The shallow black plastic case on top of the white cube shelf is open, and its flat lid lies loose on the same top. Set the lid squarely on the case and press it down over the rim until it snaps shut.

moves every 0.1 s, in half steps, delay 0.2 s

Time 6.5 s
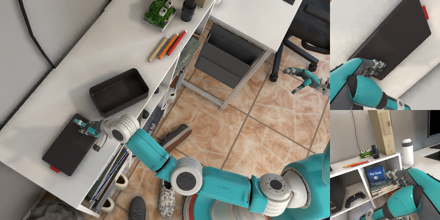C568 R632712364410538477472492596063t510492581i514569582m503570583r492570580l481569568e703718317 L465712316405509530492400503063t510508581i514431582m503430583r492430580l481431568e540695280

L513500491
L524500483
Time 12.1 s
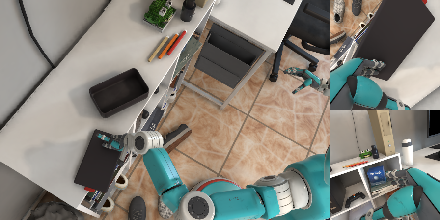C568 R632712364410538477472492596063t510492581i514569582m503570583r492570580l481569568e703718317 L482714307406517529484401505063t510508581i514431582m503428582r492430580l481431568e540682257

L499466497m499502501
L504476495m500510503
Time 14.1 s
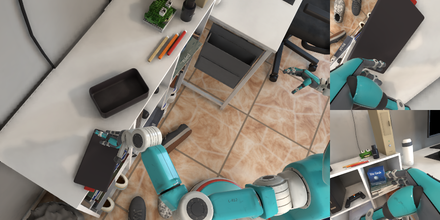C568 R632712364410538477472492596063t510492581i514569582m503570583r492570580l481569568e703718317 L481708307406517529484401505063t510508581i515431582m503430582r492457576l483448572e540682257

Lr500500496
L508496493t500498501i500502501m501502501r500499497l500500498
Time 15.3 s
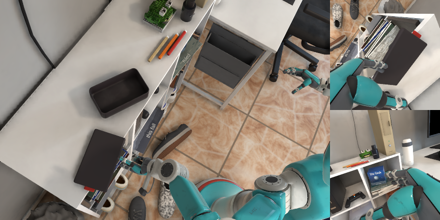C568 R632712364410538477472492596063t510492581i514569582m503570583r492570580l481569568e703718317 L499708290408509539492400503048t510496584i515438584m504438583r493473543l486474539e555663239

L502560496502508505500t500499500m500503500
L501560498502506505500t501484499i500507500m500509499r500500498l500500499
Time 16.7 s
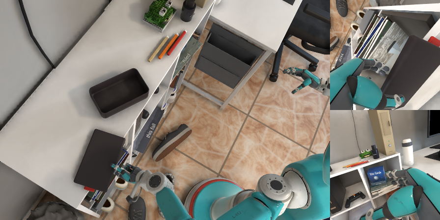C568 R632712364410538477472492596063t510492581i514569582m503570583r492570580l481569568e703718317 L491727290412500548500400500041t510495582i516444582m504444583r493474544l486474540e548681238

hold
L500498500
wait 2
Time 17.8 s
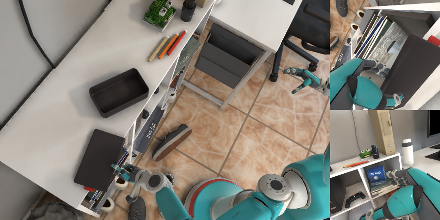C568 R632712364410538477472492596063t510492581i514569582m503570583r492570580l481569568e703718317 L491727290412500548500400500032t510491582i516450583m504449583r493474544l486474540e548681239

Lt500496500i500505500m500505500
Lt500496500i500505500m500505500
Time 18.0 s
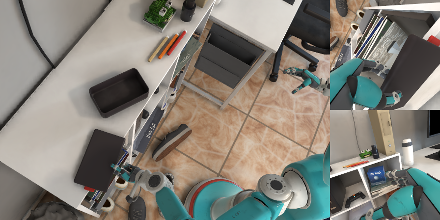C568 R632712364410538477472492596063t510492581i514569582m503570583r492570580l481569568e703718317 L491727290412500548500400500025t510488582i516454583m504452583r493474544l486474540e548681239

Lt500496500i500505500m500505500
Lt500496500i500505500m500505500
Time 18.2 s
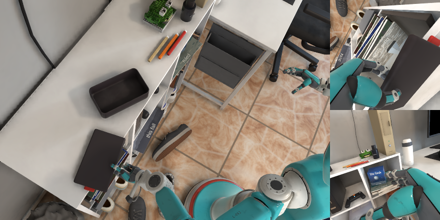C568 R632712364410538477472492596063t510492581i514569582m503570583r492570580l481569568e703718317 L491727290412500548500400500020t510486582i516456583m504455583r493474544l486474540e548681239

Lt500496500i500505500m500505500
Lt500496500i500506500m500505500
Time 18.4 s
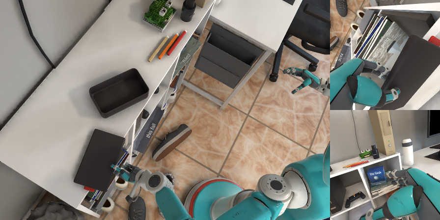C568 R632712364410538477472492596063t510492581i514569582m503570583r492570580l481569568e703718317 L491727290412500548500400500015t510484582i516459583m504458583r493474544l486474540e548681239

Lt500501500i500501500
Lt500494498i499503498m500502498l501500499
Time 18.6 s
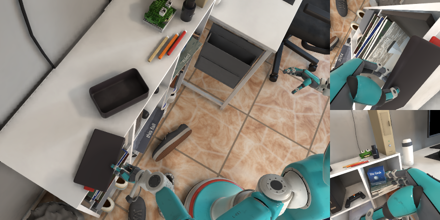C568 R632712364410538477472492596063t510492581i514569582m503570583r492570580l481569568e703718317 L491727290412500548500400500012t510483582i516461583m504461583r493474544l486474540e548681239

Lt501487496i498505497m500503497r500500498l501500498
Lt502482494i498507497m500505497
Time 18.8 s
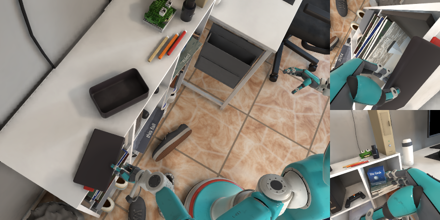C568 R632712364410538477472492596063t510492581i514569582m503570583r492570580l481569568e703718317 L491727290412500548500400500012t510484583i516462583m504462583r493474544l486474540e548681239

L503490499t502485495
L503476499r500500498l500500498
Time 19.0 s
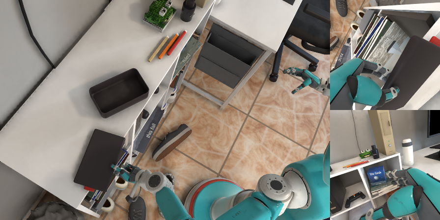C568 R632712364410538477472492596063t510492581i514569582m503570583r492570580l481569568e703718317 L491727290412500548500400500010t510482582i516462583m504461582r493474543l486474538e548681239

L501456498500502500500t501487496i499508497m499507497
L502438496500506500500r500500498
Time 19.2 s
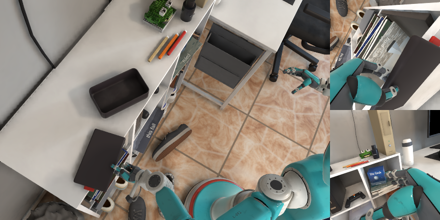C568 R632712364410538477472492596063t510492581i514569582m503570583r492570580l481569568e703718317 L491726290412500548500400500010t510481582i516461583m505461583r493474542l486474538e548680238

L503432504502510501500
L504432511501510503500r500500498l500500498
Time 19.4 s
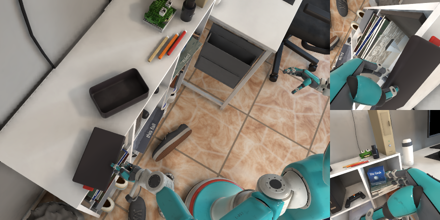C568 R632712364410538477472492596063t510492581i514569582m503570583r492570580l481569568e703718317 L491722290413500548499400500010t510481582i516461583m504461583r493474541l486474537e549678238

L507446526501516503500
L512464544502526501500
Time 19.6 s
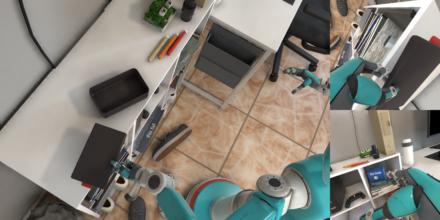C568 R632712364410538477472492596063t510492581i514569582m503570583r492570580l481569568e703718317 L491714291415500552500400500010t510481582i516462583m504462582r493474540l486474536e551673237

L516480559502534501500
L518492573502538501500e482486542
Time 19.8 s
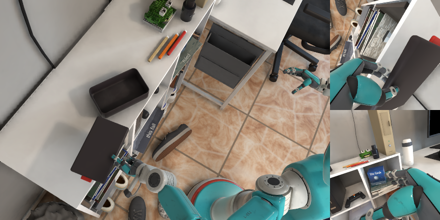C568 R632712364410538477472492596063t510492581i514569582m503570583r492570580l481569568e703718317 L492708295419500558500400500010t510481582i516462583m504462582r493474539l486474535e552670238

L518498573504534502500e481490549
L518500564504530502500e484490548
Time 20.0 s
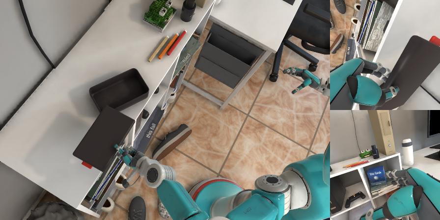C568 R632712364410538477472492596063t510492581i514569582m503570583r492570580l481569568e703718317 L493707302427499568500400499010t510481582i516462583m504462582r493474538l486474534e551667241

L518498555501528503500e490480553
L513496551501524503500e484508532
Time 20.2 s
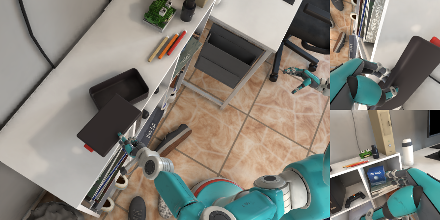C568 R632712364410538477472492596063t510492581i514569582m503570583r492570580l481569568e703718317 L495707308434498575500400498010t510481582i516462583m504462582r493474538l486474534e549666246

L512498553501524503500
L516500554502528501500
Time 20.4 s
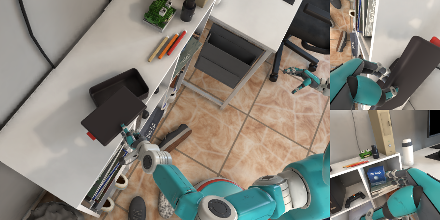C568 R632712364410538477472492596063t510492581i514569582m503570583r492570580l481569568e703718317 L496707316443498582501400498010t510481582i516462583m504462582r493474538l486474534e548664251

L514502554502526501500
L509508551502524501500
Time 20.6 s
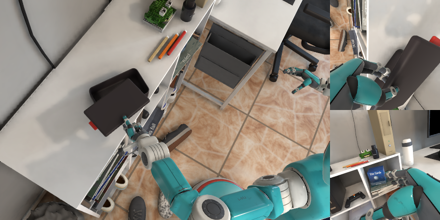C568 R632712364410538477472492596063t510492581i514569582m503570583r492570580l481569568e703718317 L498707323451497587501400497010t510481582i516462583m504462582r493474538l486474534e545668252

L503516539502518501500
L497520525502512501500
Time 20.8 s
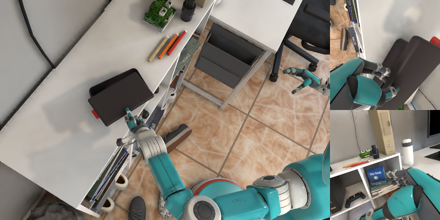C568 R632712364410538477472492596063t510492581i514569582m503570583r492570580l481569568e703718317 L499708329459496591501400496010t510481582i516462583m504462582r493474538l486474534e542675253

L497516512
L499508502
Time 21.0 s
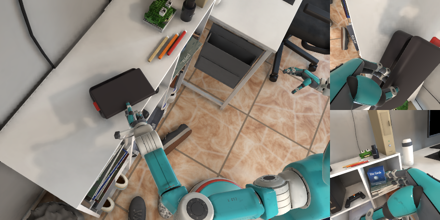C568 R632712364410538477472492596063t510492581i514569582m503570583r492570580l481569568e703718317 L499709332464496593501400496010t510481582i516462583m504462582r493474538l486474534e541682256

hold
hold
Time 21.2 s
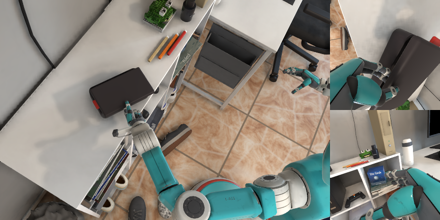C568 R632712364410538477472492596063t510492581i514569582m503570583r492570580l481569568e703718317 L498711334466496594501400496010t510481582i516462583m504462582r493474538l486474534e540685257

L504498497
hold
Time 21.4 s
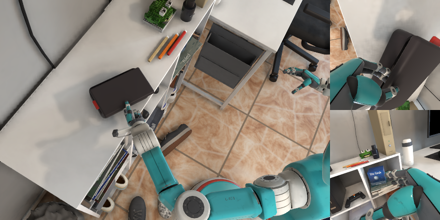C568 R632712364410538477472492596063t510492581i514569582m503570583r492570580l481569568e703718317 L498712334466496594501400496010t510481582i516462583m504462582r493474538l486474534e540685257

L504500497
L502506496502502501500
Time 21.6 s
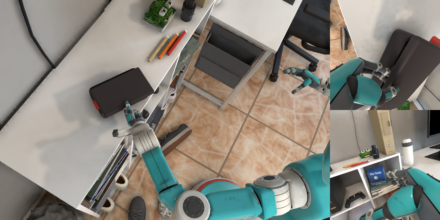C568 R632712364410538477472492596063t510492581i514569582m503570583r492570580l481569568e703718317 L498712334466496594501400496010t510481582i516462583m504462582r493474538l486474534e540686257

L500512496504502502500
L502514496504500502500
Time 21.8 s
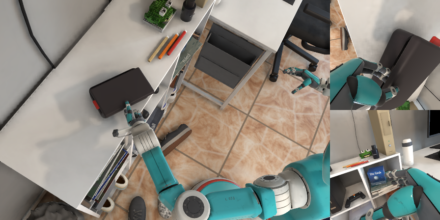C568 R632712364410538477472492596063t510492581i514569582m503570583r492570580l481569568e703718317 L498712334466496594501400496010t510481582i516462583m504462582r493474538l486474534e540686257

L502512496504500502500
L502510496
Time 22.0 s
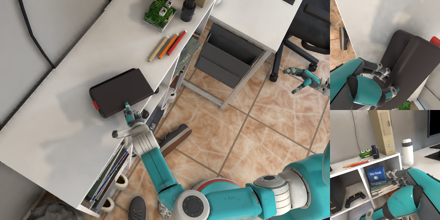C568 R632712364410538477472492596063t510492581i514569582m503570583r492570580l481569568e703718317 L498713334467494594502400494010t510481582i516462583m504462582r493474538l486474534e540686258

L504508497
L504506497
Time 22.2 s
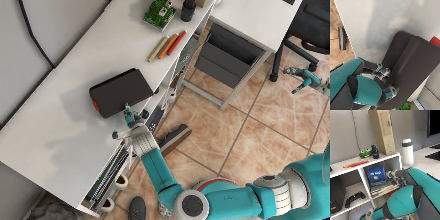C568 R632712364410538477472492596063t510492581i514569582m503570583r492570580l481569568e703718317 L498715334467493594502400493010t510481582i516462583m504462582r493474538l486474534e540686258

L502506496t501490497i499505498m500504498r500499499l500499500
Lt500497499i500502499m500501499r500500499l500499500
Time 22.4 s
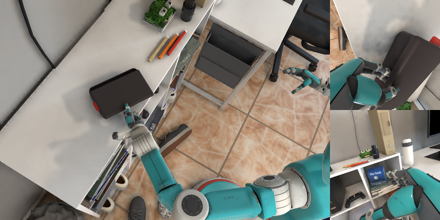C568 R632712364410538477472492596063t510492581i514569582m503570583r492570580l481569568e703718317 L498716334467493594502400493010t510481582i516462583m504462582r493474538l486474534e540687258

Lt500501500i500499500m500499500r500501500l500501500
Lt500503500i500496500m500496500r500501501l500501500
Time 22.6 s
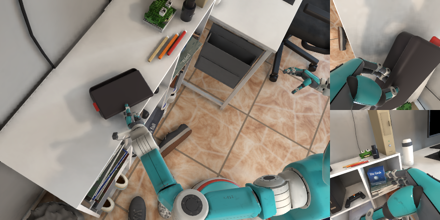C568 R632712364410538477472492596063t510492581i514569582m503570583r492570580l481569568e703718317 L498716334467493594502400493010t510481582i516462583m504462582r493474538l486474534e540687258

Lt500505500i500493500m500493500r500500501
Lt500511500i500486500m500487500r500500501l500500501
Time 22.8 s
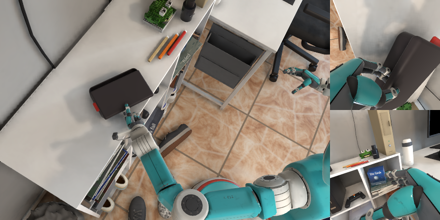C568 R632712364410538477472492596063t510492581i514569582m503570583r492570580l481569568e703718317 L498717334467493594502400493012t510483582i517461583m504461582r494474538l486474534e540687258

Lt500508500r500499503l500499503
Lt500504500r500500503l501500503
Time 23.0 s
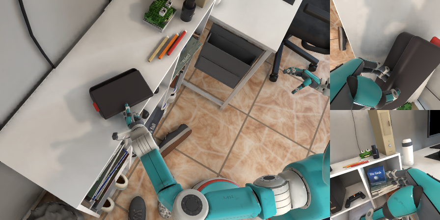C568 R632712364410538477472492596063t510492581i514569582m503570583r492570580l481569568e703718317 L498717334467493594502400493019t510486582i516457582m504456582r494474539l485475534e540687258

Li499496500r500500502
L504498497t500499500i499499500r500500501
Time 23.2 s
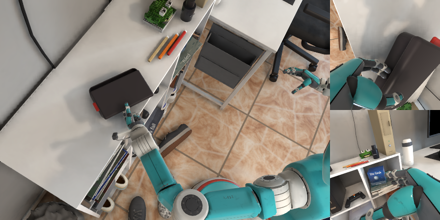C568 R632712364410538477472492596063t510492581i514569582m503570583r492570580l481569568e703718317 L498717334467493594502400493032t510492582i516450583m504450582r494474540l485474535e540687258

L505498494r500500501l500500501
L511498483l500500502
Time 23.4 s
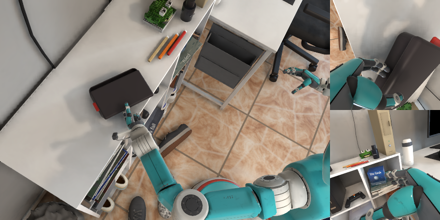C568 R632712364410538477472492596063t510492581i514569582m503570583r492570580l481569568e703718317 L498717334467493594502400493035t510492582i516447583m504447582r494474542l486474537e540687258

L518496473i500501500r500500501l500500501
L521494470r500500501l500500501
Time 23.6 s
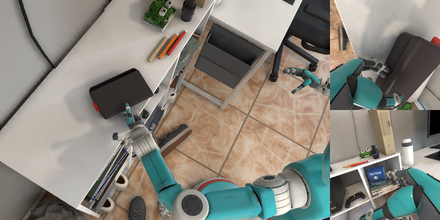C568 R632712364410538477472492596063t510492581i514569582m503570583r492570580l481569568e703718317 L498717334467493594502400493035t510492582i516446583m504447582r494474542l486474538e540687258

L519490476498500499500
L517480488495500497500
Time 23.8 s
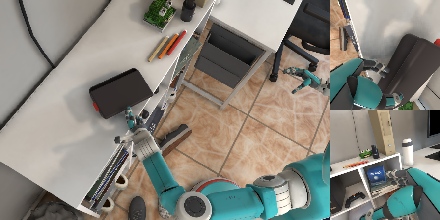C568 R632712364410538477472492596063t510492581i514569582m503570583r492570580l481569568e703718317 L500717331467493594502400493035t510491582i515447583m504447582r494474543l486475539e540683256

L515472501490500497500
L512474508490500497500
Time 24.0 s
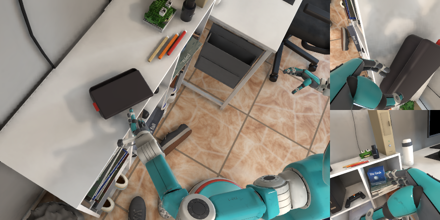C568 R632712364410538477472492596063t510492581i514569582m503570583r492570580l481569568e703718317 L502715329467494594502400494034t510491582i516447583m504447582r494474543l486475539e541680254

L508478511
L499486515498502499500
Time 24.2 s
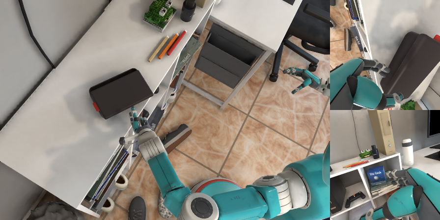C568 R632712364410538477472492596063t510492581i514569582m503570583r492570580l481569568e703718317 L503712330467498594501400498034t510491582i516447583m504447582r494474543l486475539e542677254

L494494517
L491498518
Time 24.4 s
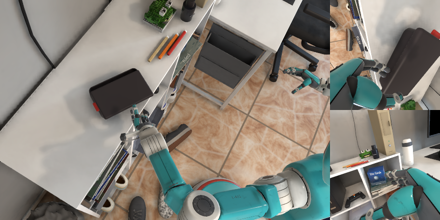C568 R632712364410538477472492596063t510492581i514569582m503570583r492570580l481569568e703718317 L504711331467499594500400499034t510491582i516447583m504447582r494474543l486475539e542675255

L490498515
L493498510e493524514
